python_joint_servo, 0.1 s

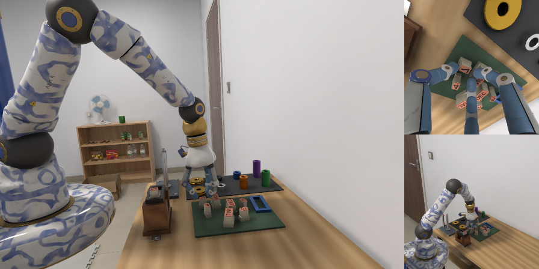R joints 33 33 43 113 -36 41 29, 508 13 55, 11 0 -99, 99 5 11, 23, tips 0 -34 147, 11 6 146, -11 6 146. Torso joints 480. Base. Camera 413 -584 340, 15 97 -18, 99 -16 -6
arm.servo_j([0.571, 0.579, 0.755, 1.973, -0.636, 0.709, 0.513])
arm.gripper.move(0.023)
arm.move_thumb(0.000, -0.034, 0.147)
arm.move_index(0.011, 0.006, 0.146)
arm.move_middle(-0.011, 0.006, 0.146)
torso.move(0.480)
base.move(0.000, 0.000, 0.000)

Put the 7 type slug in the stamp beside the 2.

arm.servo_j([0.549, 0.599, 0.727, 1.984, -0.662, 0.676, 0.535])
